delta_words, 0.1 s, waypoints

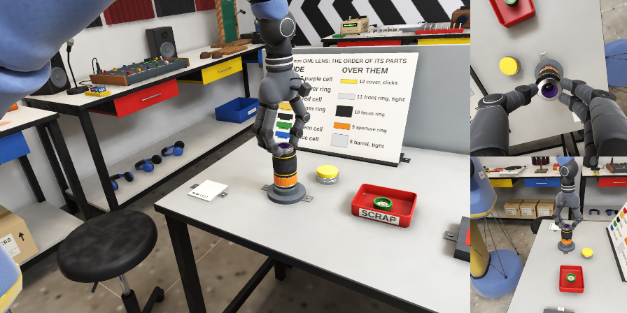R 80 323 732, 0 100 0, -85 0 -53, 37, tips 0 -30 176, 15 29 178, -15 29 177. Camera 468, -5 43 90, 99 12 0

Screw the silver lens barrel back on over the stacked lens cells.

R near 2 cw 24 close 14t500521493i500484495m500486496
